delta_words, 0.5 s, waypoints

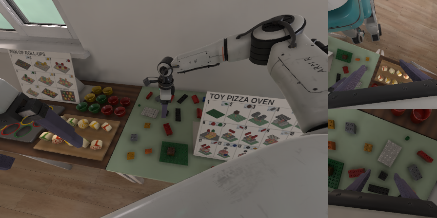R -3 481 402, -6 100 -1, -4 1 100, 88. L -271 249 85, 0 100 0, -94 0 -34, 128. Base. Head -20 50. Camera 533, 0 77 64, 100 0 0

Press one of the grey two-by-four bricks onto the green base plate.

R left 13 up 3 away 90 tipaway 1 cw 33 tipleft 1 L right 0 B500500500 E500500
